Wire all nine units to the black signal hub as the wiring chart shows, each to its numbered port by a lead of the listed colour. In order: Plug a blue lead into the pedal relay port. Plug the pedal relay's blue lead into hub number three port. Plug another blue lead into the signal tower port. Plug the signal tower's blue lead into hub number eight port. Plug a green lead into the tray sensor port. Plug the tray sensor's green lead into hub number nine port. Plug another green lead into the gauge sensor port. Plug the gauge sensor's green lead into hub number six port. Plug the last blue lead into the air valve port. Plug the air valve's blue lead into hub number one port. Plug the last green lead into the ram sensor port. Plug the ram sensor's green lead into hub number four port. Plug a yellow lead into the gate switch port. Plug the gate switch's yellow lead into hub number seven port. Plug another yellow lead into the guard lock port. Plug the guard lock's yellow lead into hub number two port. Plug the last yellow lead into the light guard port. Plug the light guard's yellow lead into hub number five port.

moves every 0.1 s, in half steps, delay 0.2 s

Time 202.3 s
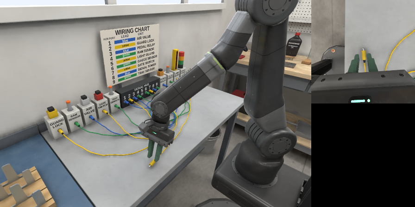C530 R497632367485597479419500559021e560500366

hold
hold
R500512500
R500526500
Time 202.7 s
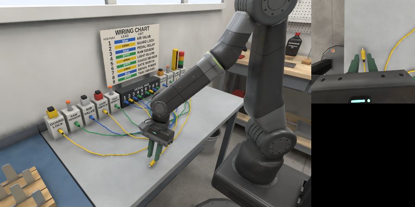C530 R497632367485597479419500559021e560500366

R501530502500498500500
R503526501
R503516501
R503508501
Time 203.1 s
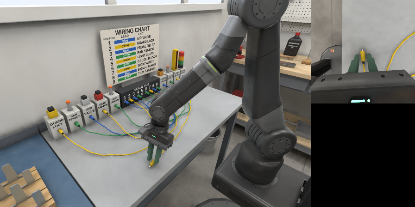C530 R496637367485597479419500558021e556502366

R503502501
hold
hold
R502500499500500500479
hold
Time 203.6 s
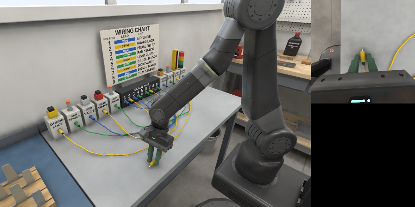C530 R497639367485597479419500558021e553503366

hold
hold
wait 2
R502476499500508500500
R503452501500518500500
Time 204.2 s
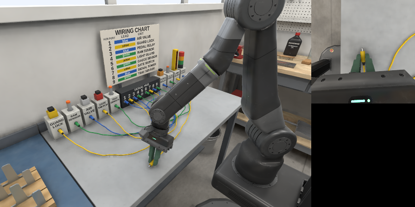C530 R497639367485597479419500558011e553503366

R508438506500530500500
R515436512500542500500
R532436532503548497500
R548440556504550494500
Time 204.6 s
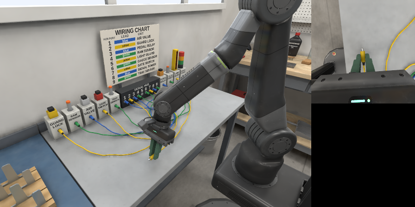C530 R497629368482597482430500571011e562499366

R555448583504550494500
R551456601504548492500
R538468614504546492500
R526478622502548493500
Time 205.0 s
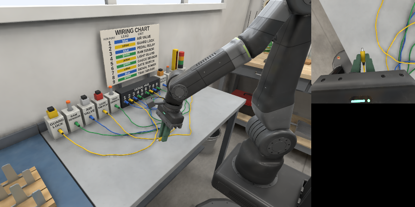C530 R507617381480598491460500592011e580495368

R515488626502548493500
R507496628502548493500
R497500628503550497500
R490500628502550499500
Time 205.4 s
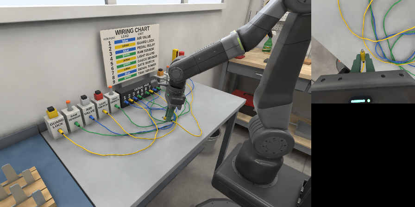C530 R512612407483599498493501600011e584494371

R484500628503548503500
R478502628504548505500
R471502626505550509500
R464502626506550511500
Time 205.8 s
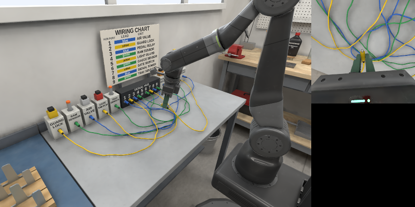C530 R510612433483598505529500596011e574497380

R459502623507550508500
R455506618506546506500
R451522611504532505500
R450542603
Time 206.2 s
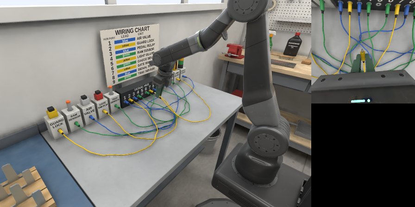C530 R502613459481597515562500579011e564502392

R452560588503504501500
R455568572
R462560555
R472546541
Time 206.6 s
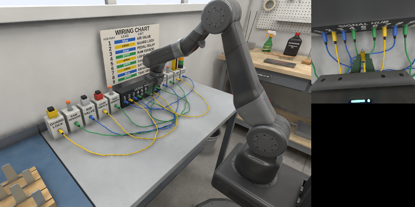C530 R492622480482597518570500571011e551512406

R484524522
hold
R499498498500500500500
R501498497
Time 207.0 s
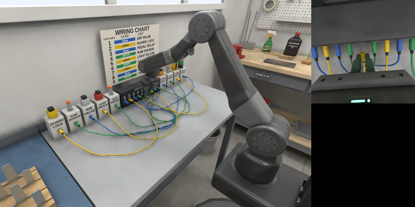C530 R486630487482597518570500571011e543521415

hold
R502500499
hold
R501498497
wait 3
R501468497
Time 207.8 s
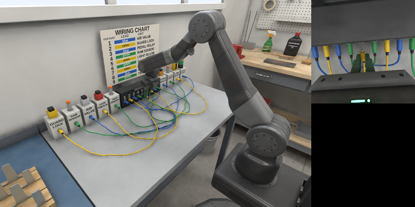C530 R486630487482597518570500571011e543521415

R503436495500498500500
R510418480500488500500
R517426463500476500500
R518446439500464500500
R512472418500454500500
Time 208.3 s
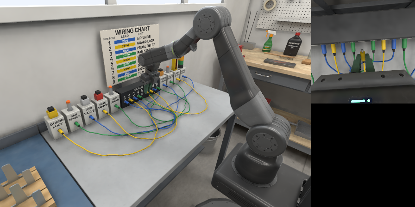C530 R487620485481597517567500574011e547516411

R507488394500450500500
R502496379500450500500
R499498372497450499500
R498500370497452497500
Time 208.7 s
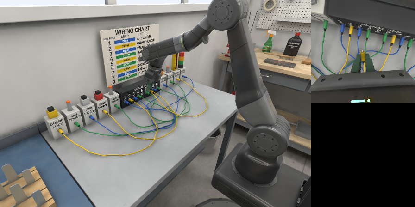C530 R490612469476597511541500591011e555508401

R500498369499452496500
R505498370499452496500
R514498371499452496500
R522500372500454494500
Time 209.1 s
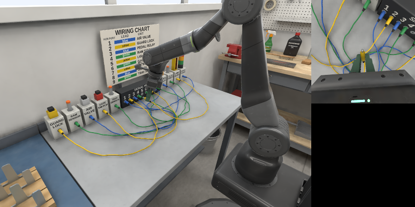C530 R489612441476597502506499600011e560502389

R534500375501454496500
R543504378499452498500
R555514387497452503500
R560526397495450504500
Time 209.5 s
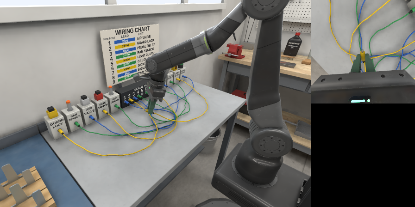C530 R493612414480598495472499596011e568498378

R561540418495450504500
R555552437495450504500
R542562456497458503500
R528568471498470501500
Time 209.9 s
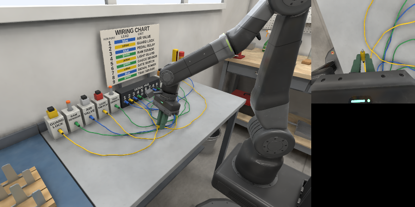C530 R505618392481597486439500580011e576496372

R516562486498484501500
R507550496500494500510
R503528501500500500500
hold
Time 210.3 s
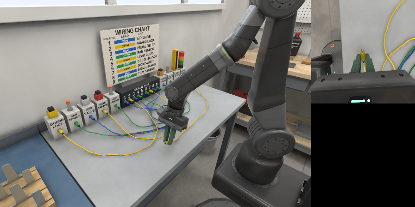C530 R512631385484597480423500563011e568498373

hold
hold
hold
R499504496500496500500
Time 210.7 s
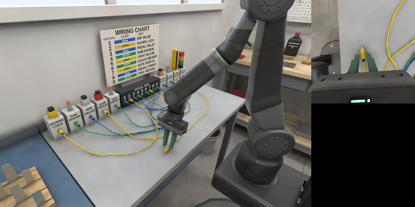C530 R512635386484597480423500563021e565499374

R497512491500492500500
R497516491
R498514494
R499510498
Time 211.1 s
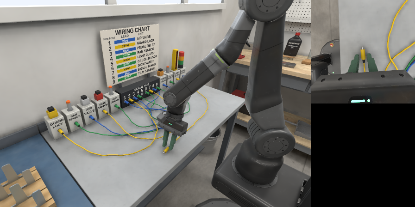C530 R512636385484597479421500561021e563499374

R500506500
hold
hold
R503500501500498500478
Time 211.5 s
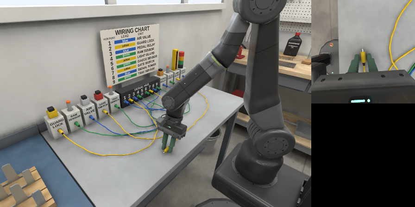C530 R511639384485597479420500561021e560500374

hold
R503500501500500500500
hold
R502500499
hold
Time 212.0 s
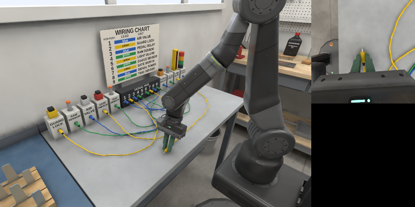C530 R511639384485597479420500560012e560500374

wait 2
R502474499500508500500
R502450499500518500500
R507434502500532500500
R514434510502544499500
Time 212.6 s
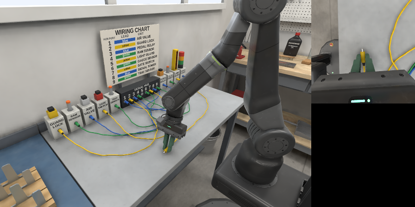C530 R511637384484597480421500562011e562500374

R527434529503550497500
R537440549504552494500
R536448581504552492500
R527456605504552492500
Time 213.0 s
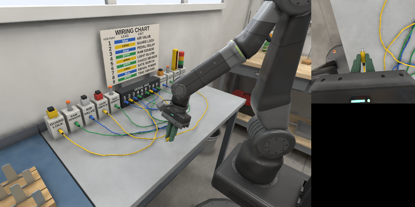C530 R514623387480597486443500582011e580495370

R510470619502552493500
R497482623502552493500
R485492625502552493500
R476498624503552497500
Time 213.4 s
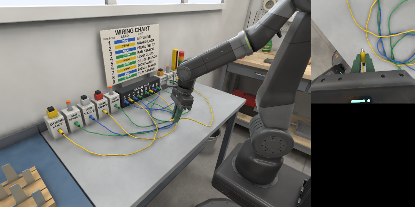C530 R520613407481598495478500597011e588494371

R469502620503552501500
R464502620502552506500
R459502617503552508500
R454502615505552509500
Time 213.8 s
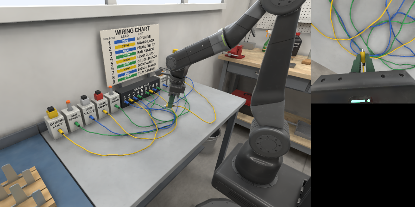C530 R516612429483599502511500599011e577496380

R449502612505552509500
R444504610505550509500
R441520606506540504500
R441542600503530501500
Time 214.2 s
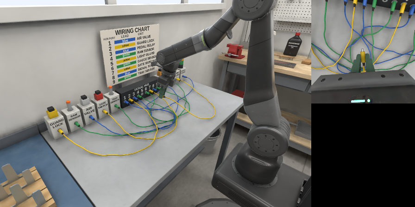C530 R507612454480598510548500588011e566501392

R443562589503516501500
R447568575
R458560556
R469548540
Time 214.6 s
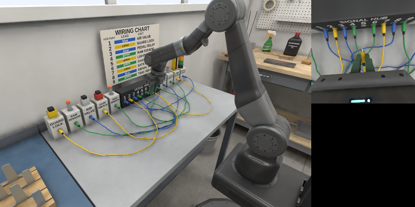C530 R493620478482597518570500571011e551512406

R482528521
hold
hold
hold
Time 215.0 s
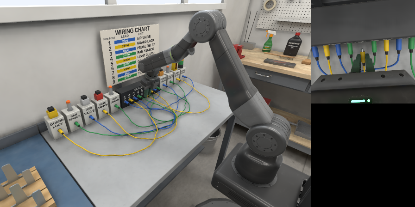C530 R486630487482597518570500571011e543521415

R496498506
R491498511
R487500513
R489500510
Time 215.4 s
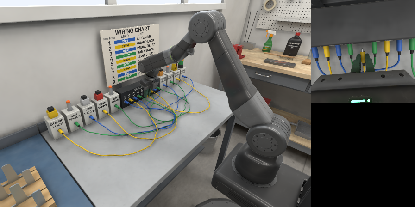C530 R486630487481597519570500572011e543521415

R489498510
R489496512
R485498513
R484498516
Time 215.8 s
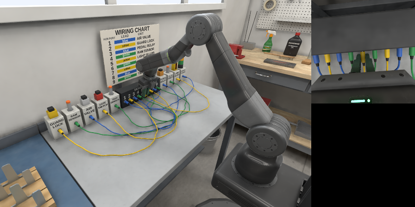C530 R483630490482597518570500572011e541524417

hold
R494498506
R497498503
R500498500
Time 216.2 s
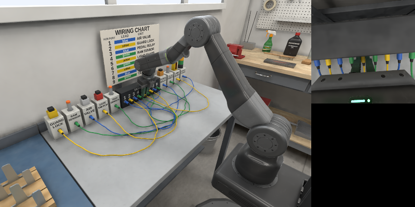C530 R482630491483597517570500572011e540526418

hold
R500496500501500502500
hold
hold
